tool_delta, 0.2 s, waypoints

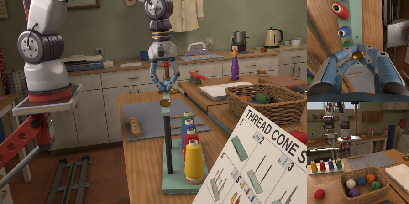R 24 210 931, 1 100 0, -100 1 7, 1, tips 19 -9 146, 18 8 146, -18 10 146, -18 -10 146. Base. Camera 458, -2 27 96, 100 8 0

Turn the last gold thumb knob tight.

R500500500500500495517t499491501i500509501m500508501r500493501 B500500500
